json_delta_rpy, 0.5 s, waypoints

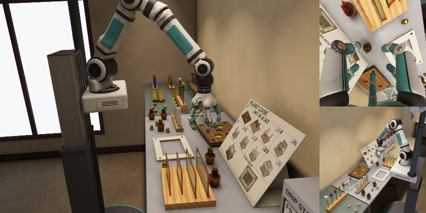R 484 -243 1015, 0 0 -100, 0 100 0, 83, tips 0 -56 147, 44 -14 147, 27 38 147, -27 38 147, -44 -14 147. Base. Camera 158 -1187 1430, 14 94 -31, 99 -16 -5

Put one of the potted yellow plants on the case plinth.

{"arm": {"position": {"x": 11.7, "y": -1.4, "z": -31.8}, "rotation": {"roll": -0.1, "pitch": -0.2, "yaw": 0.0}, "grip": 0.39, "thumb": {"thumb_x": 0.0, "thumb_y": 15.0, "thumb_z": 0.1}, "index": {"index_x": -9.3, "index_y": 3.1, "index_z": 0.0}, "middle": {"middle_x": -5.2, "middle_y": -7.1, "middle_z": 0.0}, "ring": {"ring_x": 5.2, "ring_y": -7.1, "ring_z": 0.0}, "little": {"little_x": 9.3, "little_y": 3.1, "little_z": 0.0}}}
